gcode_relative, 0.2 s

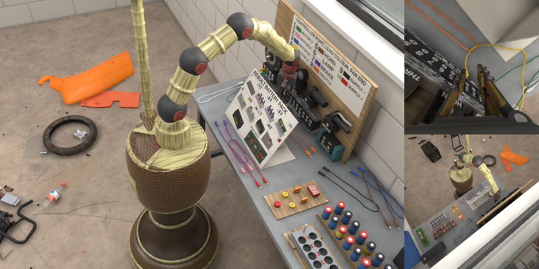R 681 129 102, 7 9 -99, -74 67 1, 29. Base. Camera -317 -1193 1483, 26 64 -72, 93 -37 1

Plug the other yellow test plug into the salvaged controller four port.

G91 G1 X-0.5 Y-5.9 Z-2.0 A-0.1 B0.2 C1.2 S29.5
